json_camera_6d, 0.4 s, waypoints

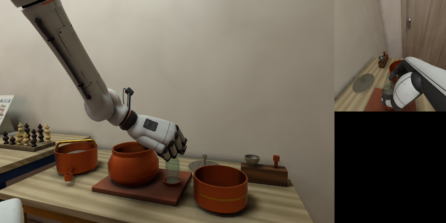R 13 137 723, 27 67 69, 93 1 -37, 34, tips 22 28 177, 21 105 178, 9 61 105, -14 57 94, -30 55 84. Camera 371, -2 -99 -12
{"arm": {"position": [0.013, 0.137, 0.723], "rotation": [0.255, -0.746, 0.615, 0.928, 0.010, -0.373], "gripper": 0.034, "thumb": [0.022, 0.028, 0.177], "index": [0.021, 0.105, 0.178], "middle": [0.009, 0.061, 0.105], "ring": [-0.014, 0.057, 0.094], "little": [-0.030, 0.055, 0.084]}}

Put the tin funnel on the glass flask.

{"arm": {"position": [0.020, 0.093, 0.710], "rotation": [0.253, -0.739, 0.625, 0.933, 0.015, -0.360], "gripper": 0.047, "thumb": [0.022, 0.019, 0.177], "index": [0.021, 0.114, 0.178], "middle": [0.009, 0.063, 0.104], "ring": [-0.014, 0.057, 0.094], "little": [-0.030, 0.055, 0.084]}}
